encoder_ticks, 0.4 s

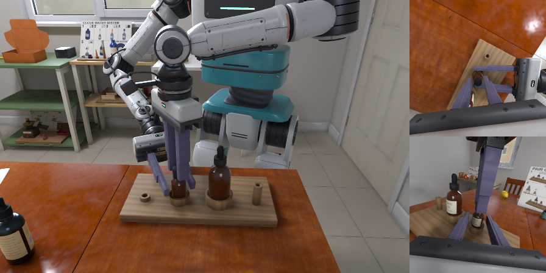R joints 31 37 -69 97 -28 -8 -107, 527 7 60, 64 73 -26, 75 -66 0, 50. L joints 88 6 -99 66 -88 81 -154, 529 10 107, 0 0 -100, -56 -83 0, 34. Torso joints 360. Base. Camera 974 274 446, -81 -37 -45, -41 91 0
2404,2470,1259,3148,1727,1963,833,50,3054,2119,919,2795,1052,2965,292,34,360,0,0,2048

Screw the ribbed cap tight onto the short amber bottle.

2377,2545,1272,3233,1727,1952,840,50,3126,2131,926,2830,1107,3004,307,34,356,0,0,2048
